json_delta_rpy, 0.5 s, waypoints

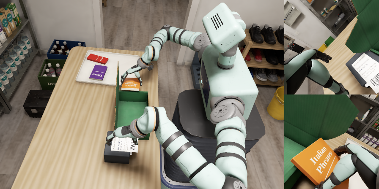R 460 -132 77, -2 35 -94, 100 -3 -3, 81, tips 13 -12 102, 18 92 103, 3 90 105. L 471 304 203, 0 0 -100, -100 0 0, 81, tips 13 10 103, 18 -89 104, 3 -90 105. Base. Camera 444 709 919, -4 -67 -74, -100 -3 8

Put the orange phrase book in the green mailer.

{"right": {"position": {"x": -10.4, "y": 14.7, "z": 25.0}, "rotation": {"roll": -13.6, "pitch": -1.0, "yaw": 3.5}, "grip": 0.94, "thumb": {"thumb_x": 0.1, "thumb_y": 17.4, "thumb_z": 3.1}, "index": {"index_x": -0.6, "index_y": -13.7, "index_z": 3.5}, "middle": {"middle_x": 0.0, "middle_y": -8.4, "middle_z": 0.8}}, "left": {"position": {"x": 0.0, "y": 0.3, "z": -0.1}, "rotation": {"roll": 0.0, "pitch": -0.1, "yaw": 0.0}}, "base": {"forward": -0.1, "left": -0.2, "turn_left": 0.0}}
